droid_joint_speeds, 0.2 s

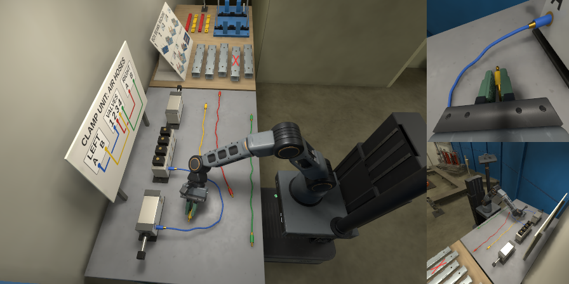R joints -1 32 94 68 62 64, 581 165 39, 17 82 -54, 98 -20 0, 13. Torso joints 356. Base. Camera 467 439 924, 4 -57 -82, -100 -4 -2

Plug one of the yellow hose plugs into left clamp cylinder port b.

[-0.10, -0.33, 0.30, 0.05, -0.64, 0.47, 1.00, 0.000, 0.000, 0.000, 0.00]
